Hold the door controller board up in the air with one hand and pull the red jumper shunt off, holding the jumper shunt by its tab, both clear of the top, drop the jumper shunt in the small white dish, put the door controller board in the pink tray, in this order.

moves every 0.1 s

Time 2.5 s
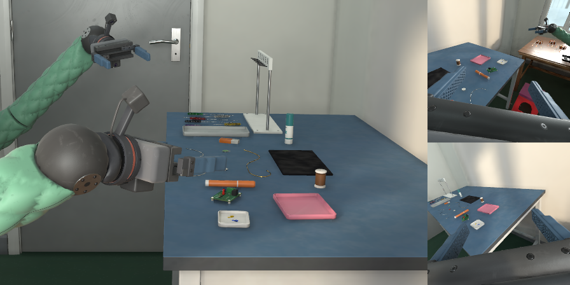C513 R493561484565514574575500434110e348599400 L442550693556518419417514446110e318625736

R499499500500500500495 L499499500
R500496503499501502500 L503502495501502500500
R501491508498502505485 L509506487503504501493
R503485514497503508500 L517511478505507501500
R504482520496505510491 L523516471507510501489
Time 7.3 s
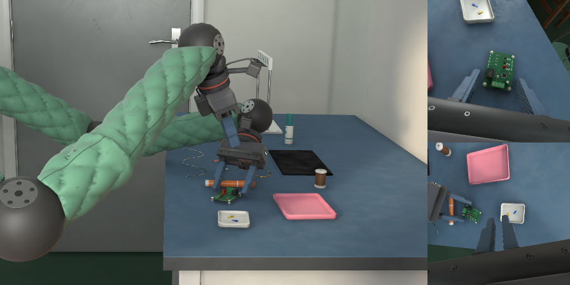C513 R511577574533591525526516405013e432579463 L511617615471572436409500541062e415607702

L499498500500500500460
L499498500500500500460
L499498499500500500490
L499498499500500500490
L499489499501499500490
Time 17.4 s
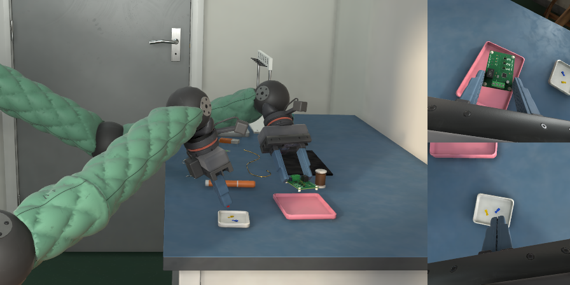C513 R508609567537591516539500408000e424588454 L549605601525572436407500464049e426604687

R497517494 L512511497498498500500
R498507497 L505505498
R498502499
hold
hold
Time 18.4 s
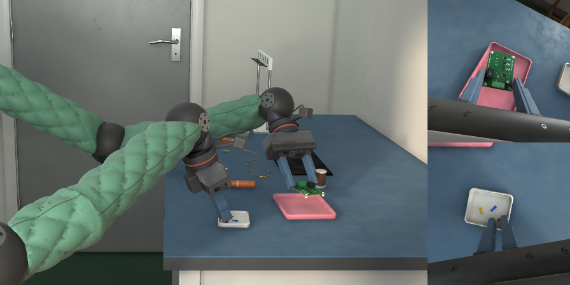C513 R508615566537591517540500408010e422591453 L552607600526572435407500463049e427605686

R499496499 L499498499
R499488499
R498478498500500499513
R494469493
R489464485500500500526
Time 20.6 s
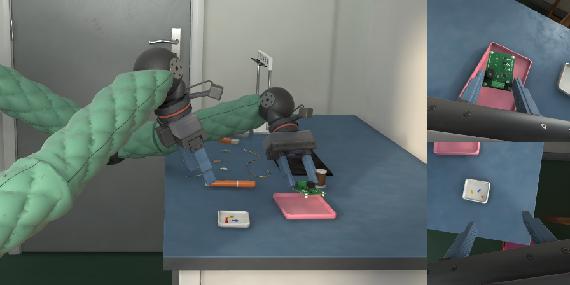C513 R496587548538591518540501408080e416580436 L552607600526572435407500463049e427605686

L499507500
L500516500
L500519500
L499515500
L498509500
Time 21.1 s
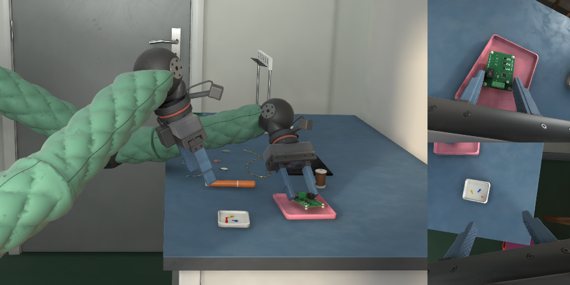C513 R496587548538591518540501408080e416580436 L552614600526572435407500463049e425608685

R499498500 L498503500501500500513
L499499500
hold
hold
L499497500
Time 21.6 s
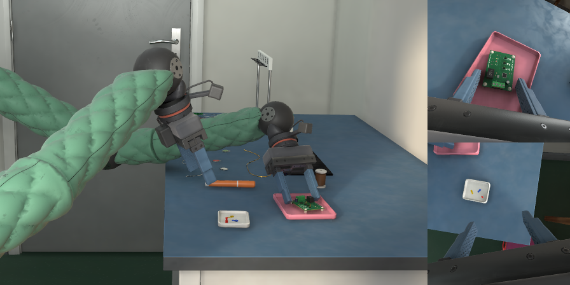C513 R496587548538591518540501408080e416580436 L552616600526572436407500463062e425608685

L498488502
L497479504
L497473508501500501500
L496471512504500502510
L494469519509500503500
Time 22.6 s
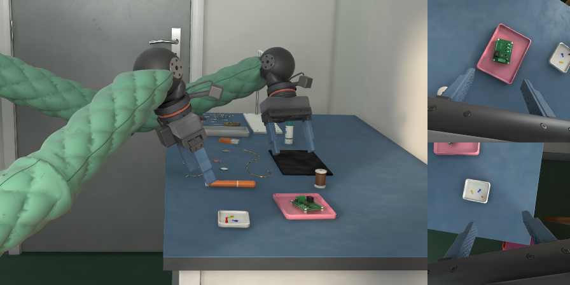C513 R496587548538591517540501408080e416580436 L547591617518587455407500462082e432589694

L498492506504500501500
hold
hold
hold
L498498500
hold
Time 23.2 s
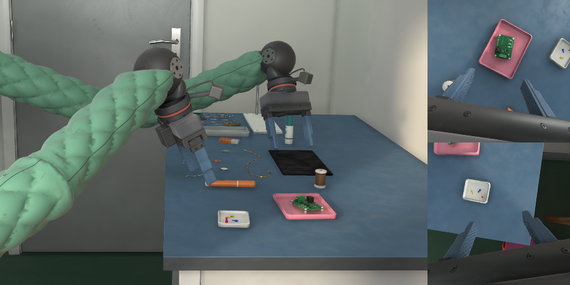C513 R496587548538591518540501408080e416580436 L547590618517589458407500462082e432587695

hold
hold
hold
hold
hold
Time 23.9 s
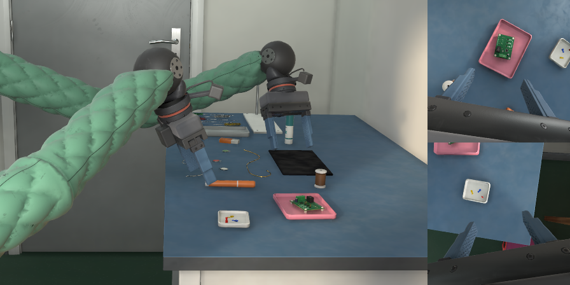C513 R496587548538591517540501408080e416580436 L547590619517589458407500462082e432587695

done
